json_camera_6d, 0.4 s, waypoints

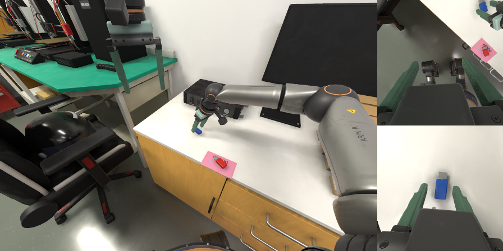R 45 10 645, -20 53 82, 76 -44 47, 46. L -117 -105 352, 0 75 66, 97 -16 18, 80. Camera 467, 0 -75 -66
{"right": {"position": [0.045, 0.010, 0.645], "rotation": [-0.613, -0.722, 0.321, 0.764, -0.439, 0.473], "gripper": 0.046}, "left": {"position": [-0.117, -0.105, 0.352], "rotation": [-0.247, -0.640, 0.728, 0.969, -0.163, 0.185], "gripper": 0.080}}

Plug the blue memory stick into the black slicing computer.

{"right": {"position": [0.045, 0.012, 0.653], "rotation": [-0.605, -0.726, 0.326, 0.771, -0.433, 0.466], "gripper": 0.046}, "left": {"position": [-0.117, -0.105, 0.352], "rotation": [-0.247, -0.640, 0.728, 0.969, -0.163, 0.185], "gripper": 0.080}}
